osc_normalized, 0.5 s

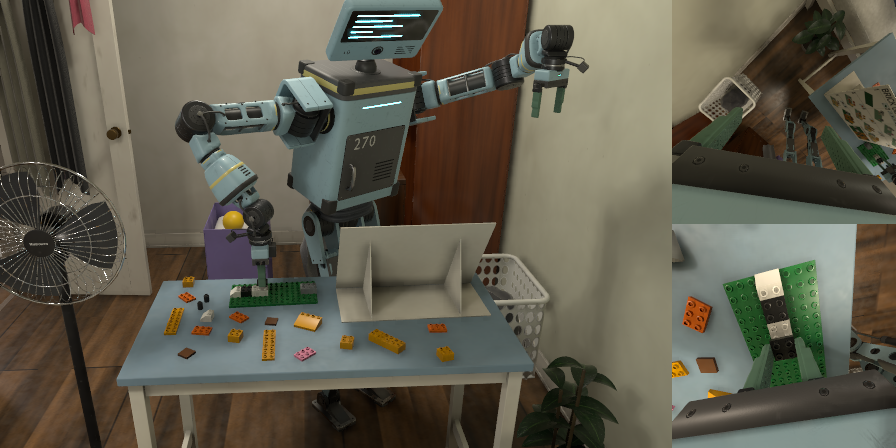R 148 -500 54, 0 0 -100, -83 55 0, 31. L 530 281 512, 0 0 -100, 0 -100 0, 110. Base. Camera 1421 -1270 828, -71 59 -38, 64 77 0

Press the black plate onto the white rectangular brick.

[0.001, -0.007, -0.038, 0.000, 0.001, -0.016, 1.00, 0.000, 0.000, 0.000, 0.000, 0.000, 0.000, -1.00, 0.000, 0.000, 0.000]
